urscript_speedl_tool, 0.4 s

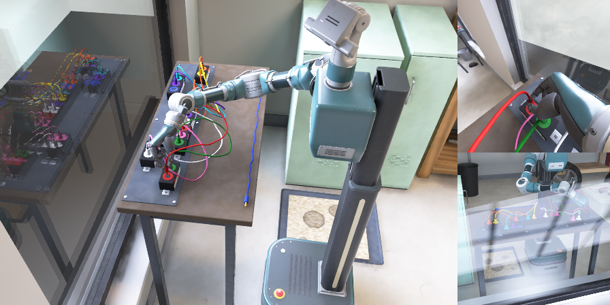R -210 1029 1023, 23 76 -61, -94 0 -35, 2, tips 13 35 124, 16 59 125, 7 45 63, -10 43 56, -22 42 51. Base. Camera 1120, 0 69 73, 100 0 0

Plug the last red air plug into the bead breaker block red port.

speedl(in_tool([-0.006, -0.005, 0.005, -0.02, 0.27, -0.02]), a=5)
rq_move(255)
set_thumb([0.000, 0.000, 0.000])
set_index([0.000, 0.000, 0.000])
set_middle([0.000, 0.000, 0.000])
set_ring([0.000, 0.000, 0.000])
set_little([0.000, 0.000, 0.000])
set_base([0.000, 0.000, 0.000])
